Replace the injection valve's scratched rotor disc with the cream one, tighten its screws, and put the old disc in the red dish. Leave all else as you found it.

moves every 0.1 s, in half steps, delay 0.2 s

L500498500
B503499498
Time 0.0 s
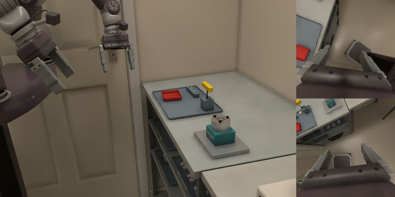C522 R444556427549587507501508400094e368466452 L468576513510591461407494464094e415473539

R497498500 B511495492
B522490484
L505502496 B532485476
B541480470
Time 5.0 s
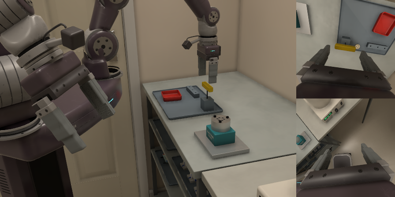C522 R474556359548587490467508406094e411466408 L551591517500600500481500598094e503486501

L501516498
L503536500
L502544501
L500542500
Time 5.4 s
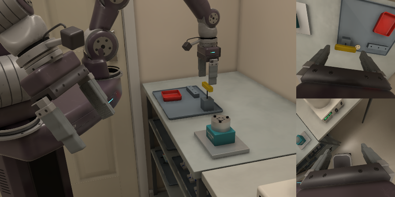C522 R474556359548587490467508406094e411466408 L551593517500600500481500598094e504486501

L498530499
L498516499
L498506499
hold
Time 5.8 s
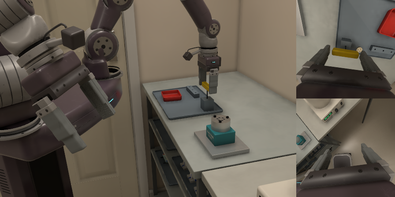C522 R474556359548587490467508406094e411466408 L551602517500600500481500598094e509491503

hold
L498498499500498500471
hold
L498498499500500500500
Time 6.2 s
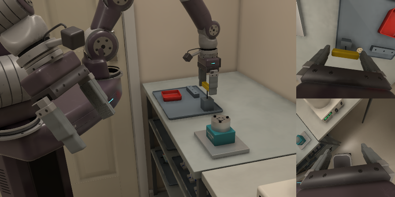C522 R474556359548587490467508406094e411466408 L551602517500600500481500598094e509492503

hold
L498492499
L498472499
L500450500
L498440499
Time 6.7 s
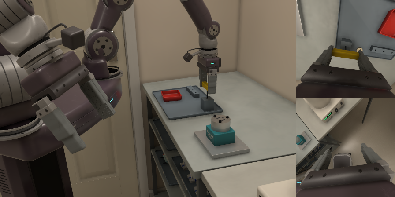C522 R474556359548587490467508406094e411466408 L551602517500600500481500598075e509492503

L500442500
L506452502
L510464503
L507482500
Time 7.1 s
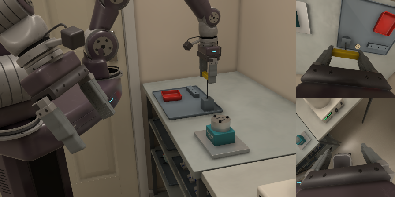C522 R474556359548587490467508406094e411466408 L551590517500600500481500598075e504486501

hold
L500498500
hold
L497496493500508500500
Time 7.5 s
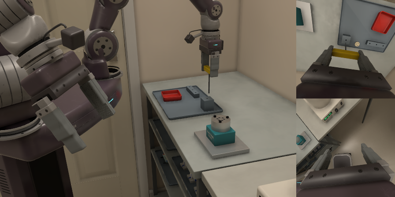C522 R474556359548587490467508406094e411466408 L553586517500600500481500598075e503484500

L489492460500546500500
L479488423500586500500
L473486407498604499500
L472486406498610499500
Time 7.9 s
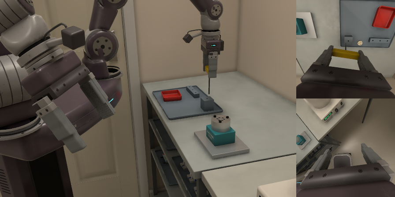C522 R474556360548587490467507406094e411466408 L552585511500600500505500600075e502483498

L474486405497610500500
L474486405497610500500
L475486408497608500500
L474486410497608500500
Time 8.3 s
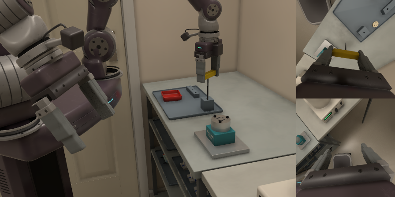C522 R474556359548587490467507406094e411466408 L547582490500600500578500563075e496479488

L472488409497608500500
L473488407499608502500
L473486407499608502500
L475486408497608500500
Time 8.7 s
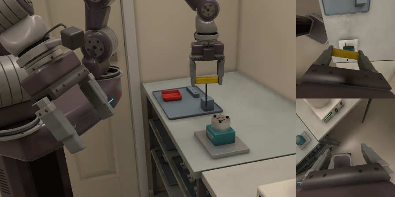C522 R474556359548587490467507406094e411466408 L541580470500600501599500485075e491476480

L478488418497596500500
L480490432497580500500
L485492452497558500500
L491494471497534500500
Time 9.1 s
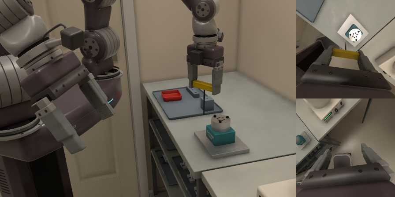C522 R474556359548587490467508406094e411466408 L536577451500600501561501420075e488475472

L497496488499516502500
hold
hold
hold
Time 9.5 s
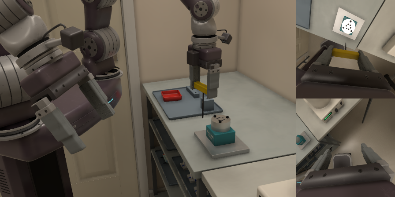C522 R474556359548587490467508406094e411466408 L535576445500600500541500409075e487475470

L497500500
L512500501498506499500
L538500505498518499500
L557500509500524500500
L563502508500526500500
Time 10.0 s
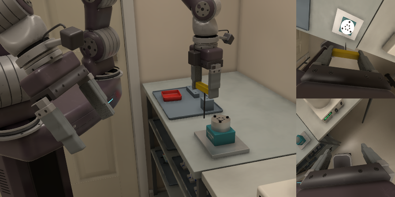C522 R474556359548587490467508406094e411466408 L537577445500600500537500407075e488476470

L547506507501520498500
L519508504500510497500
L502506501
hold
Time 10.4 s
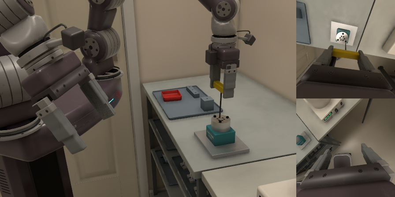C522 R474556359548587490467508406094e411466408 L548577447499600500522500402075e496480469

hold
hold
L499502502
L499506502
L497506500
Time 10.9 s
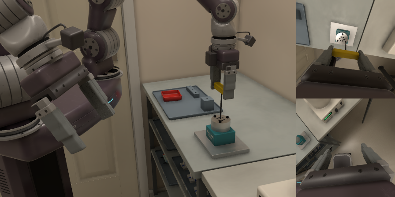C522 R474556359548587490467508406094e411466408 L548579447500600500520500402075e497480469

L497506500
L499508502
L499508502
hold
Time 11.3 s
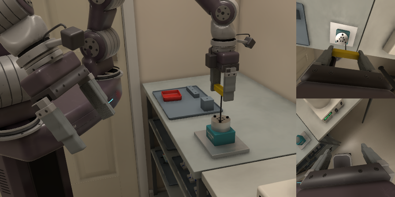C522 R474556359548587490467508406094e411466408 L548580447500600500520500402075e497481468

hold
L499500502500454500500
L499500502502406501500
L497500500502392501500
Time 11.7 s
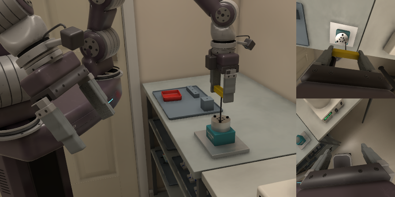C522 R474556359548587490467508406094e411466408 L548581447500600500520500402075e498481468

L497500500503392500500
L497500500503392500500
L496500502500392500500
L496500502500392500500
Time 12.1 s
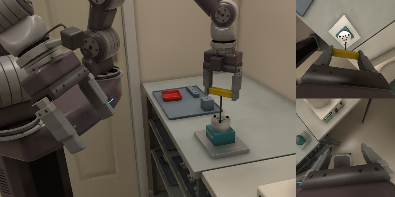C522 R474556359548587490467508406094e411466408 L548581447500600500583500445075e498481468

L497500500502392501500
L497500500502392501500
L497500500502392501500
L497500500499392502500
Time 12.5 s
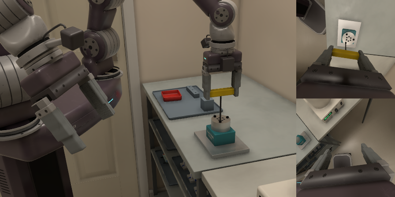C522 R474556359548587490467508406094e411466408 L548581447501600500599499514075e497481468

L497500500499392502500
L497500500500392500500
L496500499502392501500
L497500500502394501500
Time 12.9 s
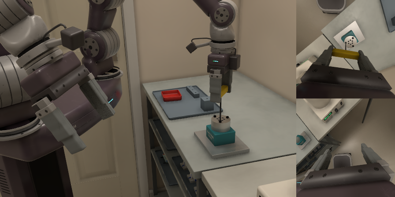C522 R474556359548587490467508406094e411466408 L548581447501600500556500583075e497481468

L497500500499392502500
L497500500499392502500
L498500499500392500500
L498500499502392501500
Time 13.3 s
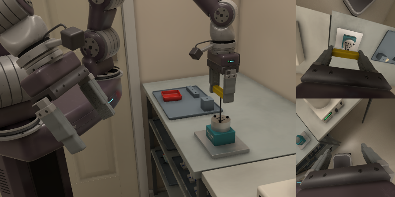C522 R474556359548587490467508406094e411466408 L548581447501600500466500594075e497481468

L498500499499392502500
L498500499499392502500
L498500499500392500500
L498500499500392500500
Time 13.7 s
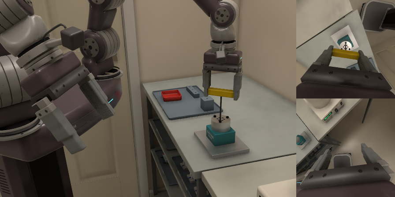C522 R474556359548587490467508406094e411466408 L548581447501600501412500547075e497481468

L500500500500392500500
L499500502499392502500
L499500502498400499500
L497492500500438500500
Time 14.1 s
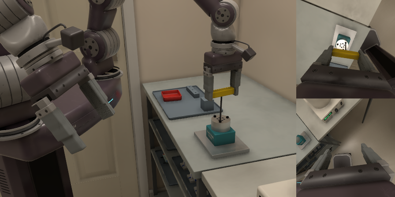C522 R474556359548587490467508406094e411466408 L548581447500600501410501456075e498481468

L498486499500486500500
L498488499499546502500
L498494499497594500500
L498498499498612499500
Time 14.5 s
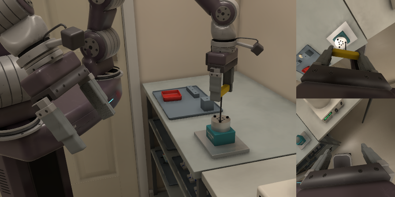C522 R474556359548587490467508406094e411466408 L548580447500600500439500421075e497481468

L497498500498614499500
L497498500499614502500
L497498500499614502500
L499498502498614499500
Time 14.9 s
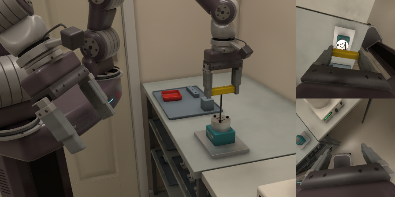C522 R474556359548587490467508406094e411466408 L548579446500600500401500488075e497481468

L499498502498614499500
L496498502500614500500
L496498502499614502500
L499498502499614502500
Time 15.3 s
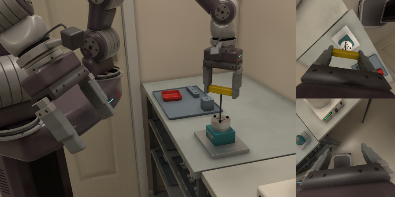C522 R474556359548587490467508406094e411466408 L548579447500600500428500569075e497481468

L499498502498614499500
L499498502498616499500
L498498503500616500500
L499498502500614500500
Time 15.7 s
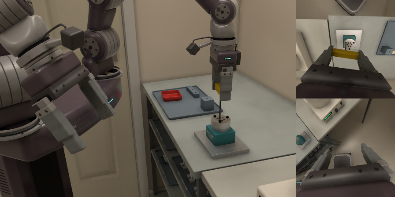C522 R474556359548587490467508406094e411466408 L547579447500600500508500600075e496480469

L499500502499614502500
L499500502499614502500
L500498503498614499500
L502498501498616499500
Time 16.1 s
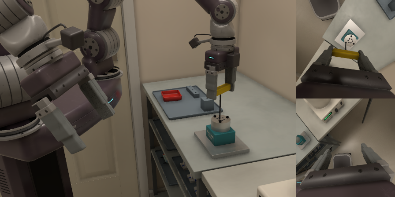C522 R474556359548587490467508406094e411466408 L547579447500600500582500557075e497481469

L500498500498616499500
L500498500498614499500
L500498500500614500500
L500498500500614500500
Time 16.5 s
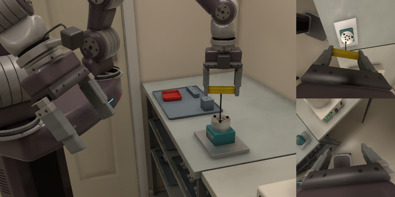C522 R474556359548587490467508406094e411466408 L548579447500600500596500472075e497481469

L500498500498608499500
L499502502498566499500
L497506500500522500500
L497508500
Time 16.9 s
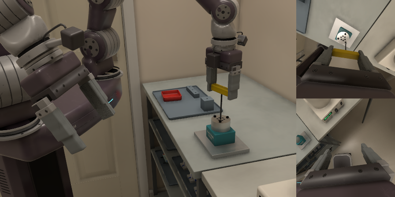C522 R474556359548587490467508406094e411466408 L548579447500600500541500409075e497481469

L499506502
L499502502
hold
hold
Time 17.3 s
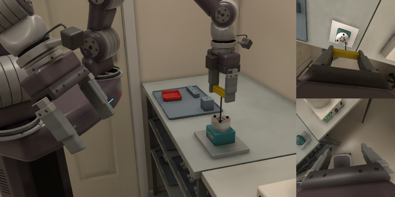C522 R474556359548587490467508406094e411466408 L548581447500600500532500405075e498481468

L499500502500452500500
L499500502500402500500
L497500500500386500500
L497500500502386501500
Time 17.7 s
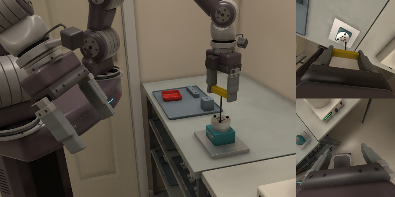C522 R474556359548587490467508406094e411466408 L548581447500600500546500411075e498481468

L497500500502386501500
L497500500502386501500
L497500500500386500500
L497500500500386500500
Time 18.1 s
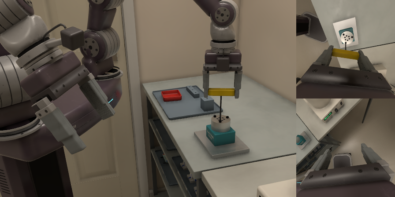C522 R474556359548587490467508406094e411466408 L548581447500600500598500479075e497481468

L497500500502386501500
L497500500502384501500
L497500500500384500500
L497500500500386500500
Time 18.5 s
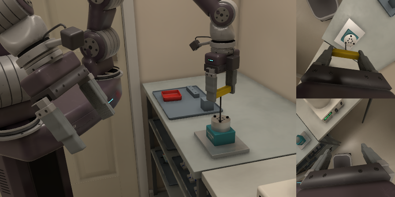C522 R474556359548587490467508406094e411466408 L548581447501600500571499571075e497481468

L497500500499386502500
L498500499500386503500
L498500499502386501500
L497500498500386500500
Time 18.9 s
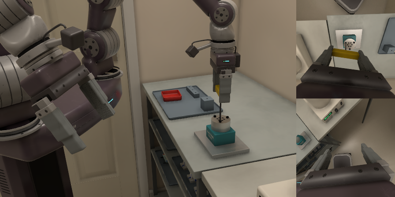C522 R474556359548587490467508406094e411466408 L548581447501600500490500599075e497481468

L497500500500384500500
L498500499499386502500
L498500499499386502500
L498500499500386500500
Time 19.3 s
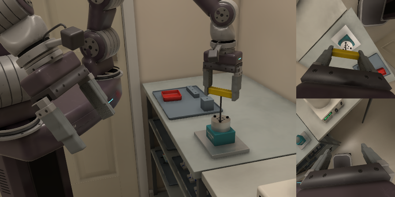C522 R474556359548587490467508406094e411466408 L548581447501600501416500555075e497481468

L498500499500386500500
L500500500500384500500
L499500502498384499500
L499500502498394499500
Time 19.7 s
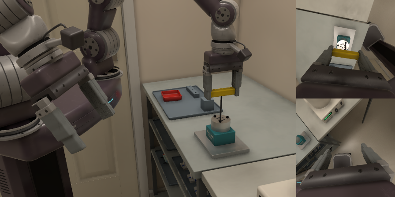C522 R474556359548587490467508406094e411466408 L548581447500600501402500481075e498482468

L500492500500434500500
L498486499499486502500
L498488499499548502500
L498494499498594499500
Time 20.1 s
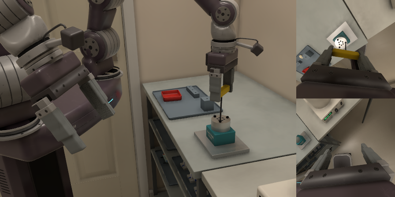C522 R474556359548587490467508406094e411466408 L548580447500600500439500420075e497481468

L498496499498610499500
L497498500498614499500
L497498500499614502500
L497498500499614502500
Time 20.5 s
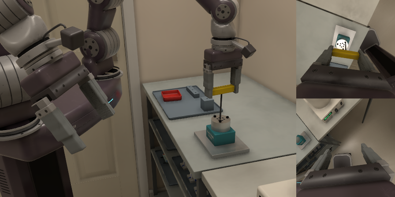C522 R474556359548587490467508406094e411466408 L548579446500600500403500478075e497481468

L499498502498614499500
L499498502498614499500
L496500502499614502500
L496500502499616502500
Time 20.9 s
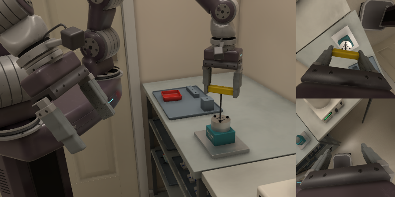C522 R474556359548587490467508406094e411466408 L548579447500600500421500561075e496481469

L499498502500616500500
L499498502500614500500
L499498502497614500500
L498498503497614500500
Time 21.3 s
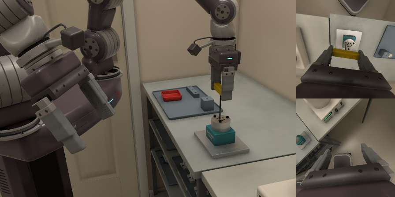C522 R474556359548587490467508406094e411466408 L548579447500600500487500599075e496481469

L498498503498616499500
L499498502500616500500
L499498502500614500500
L500498500498614499500
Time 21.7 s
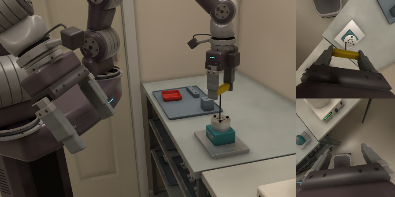C522 R474556359548587490467508406094e411466408 L547579447500600500577500564075e496481469

L502498501498614499500
L500498503500614500500
L499500502500614500500
L500500500498616499500
